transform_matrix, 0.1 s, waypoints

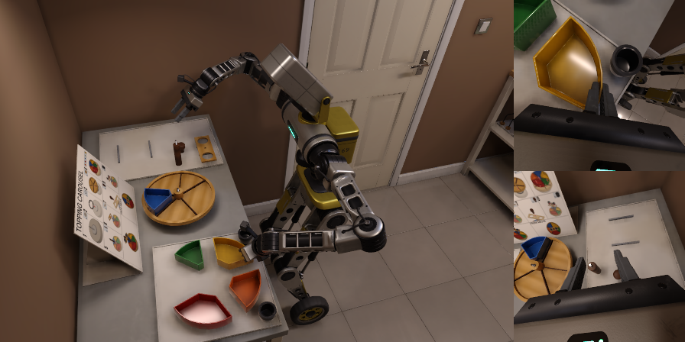R 512 -283 236, 71 9 -70, 13 -99 0, 52. L 357 305 41, 21 -53 -82, -92 -38 1, 5. Base. Camera 579 1116 1188, -21 -71 -68, -97 26 3
right matrix: 0.690 0.127 0.712 0.512 0.089 -0.992 0.090 -0.283 0.718 0.002 -0.696 0.236; gripper: 0.052
left matrix: 0.318 -0.924 0.213 0.357 -0.758 -0.383 -0.528 0.305 0.570 0.006 -0.822 0.041; gripper: 0.005
base: 0.000 0.000 0.000

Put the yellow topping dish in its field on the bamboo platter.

right matrix: 0.690 0.127 0.713 0.512 0.089 -0.992 0.090 -0.284 0.718 0.001 -0.696 0.236
left matrix: 0.316 -0.923 0.222 0.370 -0.760 -0.386 -0.523 0.279 0.568 -0.004 -0.823 0.078; gripper: 0.000
